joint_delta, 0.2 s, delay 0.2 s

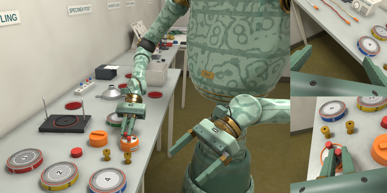R joints 18 41 -60 96 18 -18 -151, 424 -118 53, 60 57 -56, 69 -73 1, 14. L joints 2 43 -39 117 -2 -51 -108, 441 214 136, 84 -15 -52, -16 -99 1, 110. Torso joints 450. Base. Camera 796 557 523, -52 -76 -39, -82 57 -1

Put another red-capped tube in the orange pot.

R501500499499501500500507 B500500500
